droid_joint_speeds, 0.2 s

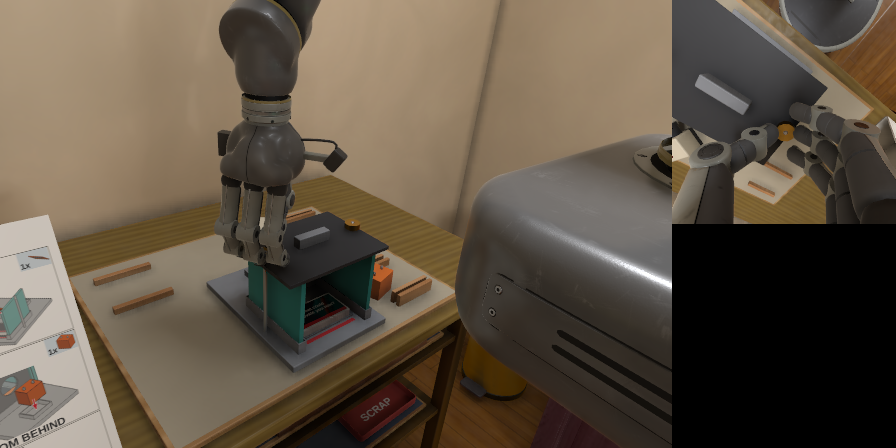R joints 11 41 24 119 -44 31 -94, 516 76 177, 0 0 -100, -59 81 0, 17, tips 0 -19 174, 30 15 176, 0 22 178, -30 15 175. Torso joints 976. Base. Camera 19 363 504, 69 -57 -45, -61 -79 7

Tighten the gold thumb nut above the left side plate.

[-0.30, -0.09, -0.36, 0.02, 0.58, -0.15, 1.55, 1.00, 0.000, 0.010, -0.007, 0.000, -0.007, -0.004, 0.000, -0.018, -0.008, 0.000, -0.009, -0.004, 0.000, 0.000, 0.000, 0.00]
